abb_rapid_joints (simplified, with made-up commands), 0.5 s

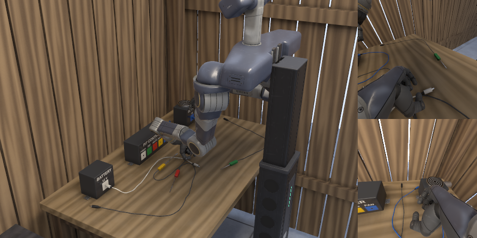R joints 105 43 -103 101 41 -44 42, 462 -343 132, 24 41 -88, 86 -50 0, 12, tips 17 28 107, 17 66 108, 6 44 74, -10 40 66, -21 39 60. L joints -46 33 32 49 23 -98 -75, 322 -90 29, -46 12 -88, 24 97 0, 11, tips 18 -28 106, 17 -66 108, 6 -43 74, -10 -40 66, -22 -39 60. Torso joints 713. Base. Camera -475 1344 1048, 47 -77 -44, -86 -51 -1
T_ROB_R: MoveAbsJ [105.3,42.9,-103.3,101.3,41.3,-44.0,41.9], v10, fine, tool0;
T_ROB_R: g_MoveTo 12.0;
T_ROB_R: Set_thumb [17.2,27.9,106.6];
T_ROB_R: Set_index [17.5,66.1,108.2];
T_ROB_R: Set_middle [6.4,43.8,74.1];
T_ROB_R: Set_ring [-9.8,40.0,65.8];
T_ROB_R: Set_little [-21.1,39.4,59.7];
T_ROB_L: MoveAbsJ [-45.7,32.5,32.4,48.9,23.3,-97.8,-74.6], v10, fine, tool0;
T_ROB_L: g_MoveTo 11.0;
T_ROB_L: Set_thumb [17.6,-28.3,106.1];
T_ROB_L: Set_index [17.4,-65.5,107.7];
T_ROB_L: Set_middle [6.4,-43.0,73.6];
T_ROB_L: Set_ring [-10.1,-40.4,66.2];
T_ROB_L: Set_little [-21.7,-39.1,59.9];
Set_torso [712.8];
Set_base [0.0,0.0,0.0];

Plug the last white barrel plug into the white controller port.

T_ROB_R: g_MoveTo 12.5;
T_ROB_R: Set_thumb [17.2,28.0,106.6];
T_ROB_R: Set_index [17.1,66.6,108.1];
T_ROB_R: Set_middle [6.4,43.9,73.6];
T_ROB_R: Set_ring [-9.9,40.1,65.6];
T_ROB_R: Set_little [-21.7,39.5,59.2];
T_ROB_L: MoveAbsJ [-48.8,27.8,33.2,53.9,26.0,-97.1,-73.7], v50, fine, tool0;
T_ROB_L: g_MoveTo 11.5;
T_ROB_L: Set_thumb [17.1,-28.1,106.0];
T_ROB_L: Set_index [17.3,-65.3,107.6];
T_ROB_L: Set_middle [6.4,-43.1,73.5];
T_ROB_L: Set_ring [-10.1,-40.5,66.3];
T_ROB_L: Set_little [-21.5,-39.1,59.9];
Set_base [0.1,-0.1,0.0];
